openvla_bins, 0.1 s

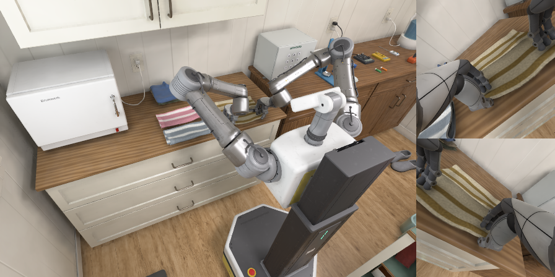R 304 -141 1432, -6 65 75, -37 -72 59, 26, tips 15 26 134, 25 67 136, 6 69 135, -11 69 131. L 131 -100 1384, -5 65 76, 28 74 -61, 22, tips 15 -27 135, 25 -65 136, 7 -65 136, -11 -67 131. Base. Camera 1375, 3 -71 -71

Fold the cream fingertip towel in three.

128 128 128 128 128 128 18 128 129 128 128 127 128 128 127 128 128 127 128 128 128 128 128 128 128 18 128 127 128 128 130 128 128 129 128 128 129 128 128 128 128
